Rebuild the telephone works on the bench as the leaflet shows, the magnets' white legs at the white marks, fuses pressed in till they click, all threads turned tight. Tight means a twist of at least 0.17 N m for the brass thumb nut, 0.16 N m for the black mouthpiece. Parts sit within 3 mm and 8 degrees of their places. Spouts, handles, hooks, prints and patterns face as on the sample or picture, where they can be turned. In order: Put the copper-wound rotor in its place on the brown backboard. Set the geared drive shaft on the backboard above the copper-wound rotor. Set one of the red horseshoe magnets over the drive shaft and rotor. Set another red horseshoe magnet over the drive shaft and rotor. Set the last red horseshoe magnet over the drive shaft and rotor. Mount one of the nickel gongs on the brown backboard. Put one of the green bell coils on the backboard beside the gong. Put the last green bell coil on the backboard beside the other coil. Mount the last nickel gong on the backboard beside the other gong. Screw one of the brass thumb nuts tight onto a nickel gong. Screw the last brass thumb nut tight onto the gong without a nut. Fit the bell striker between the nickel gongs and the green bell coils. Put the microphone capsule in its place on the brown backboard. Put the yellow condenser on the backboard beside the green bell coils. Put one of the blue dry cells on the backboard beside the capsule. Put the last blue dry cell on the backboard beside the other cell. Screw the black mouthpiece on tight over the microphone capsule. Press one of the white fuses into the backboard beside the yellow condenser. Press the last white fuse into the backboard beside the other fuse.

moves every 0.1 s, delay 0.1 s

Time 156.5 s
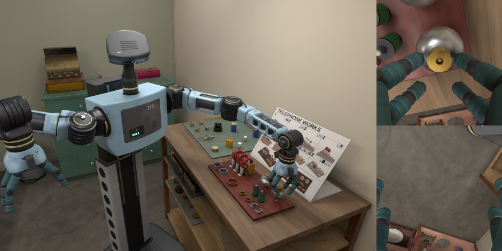C524 R400604387500600500568500574112t519434631i519566631m481566631r481434631e344570435 L593661457500600500598500521030t519523631i519477631m481477631r481523631e547598519

L508499509500429499500
L506499510500431500500
L504499510499439500500
L502499509499450500500t500495500i500505500m500504500r500496500
L501500507500469500500
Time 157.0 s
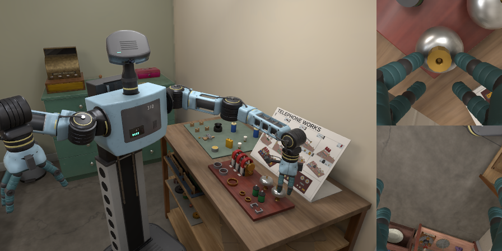C524 R400604387500600500568500574112t519434631i519566631m481566631r481434631e344570435 L596661460500600501531499595030t519523631i519477631m481477631r481523631e547598519

L500500504500485500500i500505500m500504500r500496500
Lt500497500i500504500m500504500r500496500
Lt500494498i500510497m500509497r500491497
Lt500486494i500521491m500520492r500480492
Lt500481491i500528486m500526487r500474487
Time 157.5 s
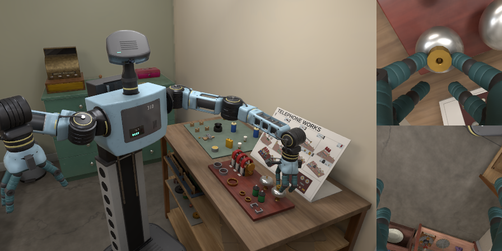C524 R400604387500600500568500574112t519434631i519566631m481566631r481434631e344570435 L596661462500600500503500600021t519519631i519481631m481483630r481517631e548598521

Lt500483493i500525488m500518491r500482491
Lt500484494i500525489m500510495r500489495
Lt500485495i500523490m500508496r500492496
Lt500486495i500522491m500507497r500493497
Lt500487496i500520492m500506498r500494498
L499499501500502500500t500489496i500518493m500504499r500496499
L499499499500515500500t500490497i500516494m500502499r500497499
L498499496500530500500t500491497i500514495m500501500r500499500
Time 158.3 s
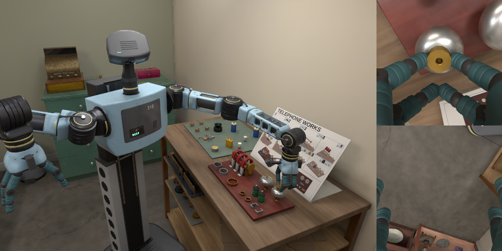C524 R400604387500600500568500574112t519434631i519566631m481566631r481434631e344570435 L596661462500600500504500600019t519517631i519482631m481494627r481506627e548598521

L497499494500548500500t500492498i500513496m500499500r500501500
L494499493500561500500t500493498i500511497m500499501r500502501
L492499493500568500500i500510497m500498501r500502501
L490500494500571500500t500494498i500510497m500497501r500503501
L489500496500571500500t500495498i500509497m500497501r500503501
